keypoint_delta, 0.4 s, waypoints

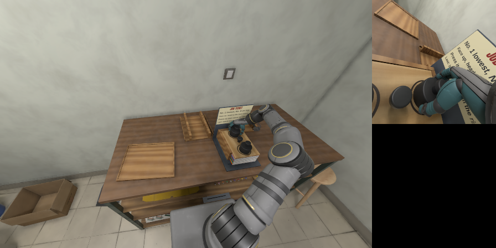R 313 561 553, 0 100 0, -82 0 57, 58, tips 12 4 105, 18 75 106, 3 75 106. Base. Camera 696, 0 67 74, 100 0 0

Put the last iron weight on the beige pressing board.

R499450500516499489487501509t501491500i500508500m500508500 B500499500
